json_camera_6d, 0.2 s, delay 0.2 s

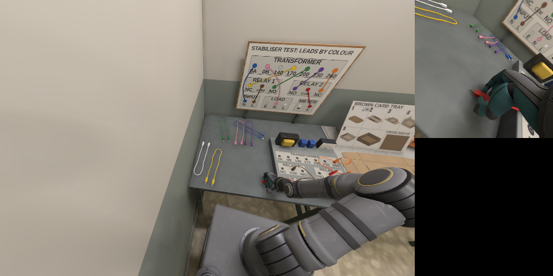R 322 249 778, -14 63 77, 4 -77 64, 4, tips 14 27 91, 15 50 92, 5 36 63. Base. Camera 765, 0 -64 -77
{"arm": {"position": [0.322, 0.249, 0.778], "rotation": [-0.989, -0.124, -0.083, 0.043, -0.770, 0.636], "gripper": 0.004, "thumb": [0.014, 0.027, 0.091], "index": [0.015, 0.050, 0.092], "middle": [0.005, 0.036, 0.063]}, "base": [0.000, 0.000, 0.000]}

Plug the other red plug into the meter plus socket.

{"arm": {"position": [0.322, 0.249, 0.778], "rotation": [-0.989, -0.124, -0.083, 0.043, -0.770, 0.636], "gripper": 0.000, "thumb": [0.015, 0.035, 0.086], "index": [0.017, 0.041, 0.087], "middle": [0.005, 0.036, 0.060]}, "base": [0.000, 0.000, 0.000]}
